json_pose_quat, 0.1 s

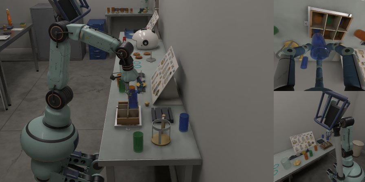R 382 -87 198, 14 9 -99, 44 88 15, 46, tips 0 -31 146, 27 15 146, -27 15 146. Base. Camera 291 -1430 878, 8 89 -45, 100 -9 -1
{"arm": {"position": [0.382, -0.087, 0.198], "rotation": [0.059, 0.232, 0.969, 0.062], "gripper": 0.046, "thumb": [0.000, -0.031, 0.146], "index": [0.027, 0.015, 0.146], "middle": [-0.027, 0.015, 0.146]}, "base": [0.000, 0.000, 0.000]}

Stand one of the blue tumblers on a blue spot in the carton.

{"arm": {"position": [0.382, -0.087, 0.192], "gripper": 0.031, "thumb": [0.000, -0.022, 0.144], "index": [0.014, 0.009, 0.142], "middle": [-0.016, 0.009, 0.142]}}
